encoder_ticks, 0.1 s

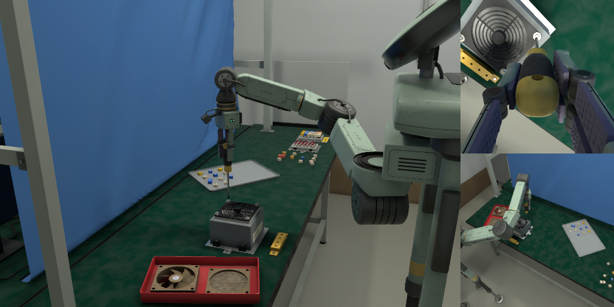R joints 71 109 -74 82 -72 108 -26, 702 -243 273, 0 0 -100, 68 -73 0, 30. Torso joints 605. Base. Camera 240 1002 712, 32 -89 -31, -94 -34 -2
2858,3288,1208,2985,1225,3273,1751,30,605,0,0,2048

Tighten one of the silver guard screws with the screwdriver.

2855,3280,1214,2985,1216,3280,1409,21,606,0,0,2048
